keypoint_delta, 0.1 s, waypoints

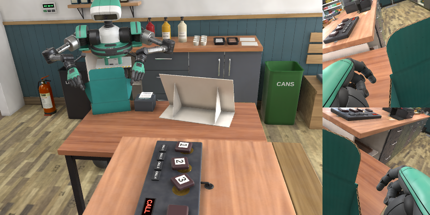R -498 627 1644, 38 92 -10, 16 -17 -97, 41, tips 15 8 123, 15 84 120, 6 44 74, -10 40 66, -21 39 59. L -213 627 1692, -34 91 -23, -12 20 97, 40, tips 15 -9 123, 15 -84 121, 6 -44 74, -10 -40 66, -22 -39 59. Base. Camera 814, -2 43 90, 100 5 0

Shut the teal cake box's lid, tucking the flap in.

R507501520507499496515489490t499500496i499502500m500500500r501501500l500501500 L491503517492498490480483483t500502495i499497498m500500500r500499500l500500500 B500500500
